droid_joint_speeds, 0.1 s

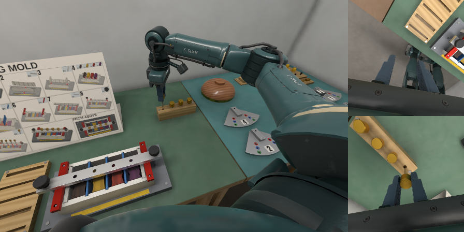R joints 84 44 -78 83 -95 97 -8, 532 -261 114, 0 0 -100, -72 69 0, 21. L joints 127 75 -102 124 -68 104 -120, 328 310 242, 0 0 -100, 16 -99 0, 42. Torso joints 398. Base. Camera 99 -44 470, 61 -39 -69, -53 -85 0

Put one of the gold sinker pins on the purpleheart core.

[0.13, 0.03, 0.02, 0.44, 0.16, 0.13, 0.18, 1.00, -0.02, 0.02, -0.02, 0.03, -0.03, -0.03, 0.00, 0.62, 0.015, 0.000, 0.000, 0.00]
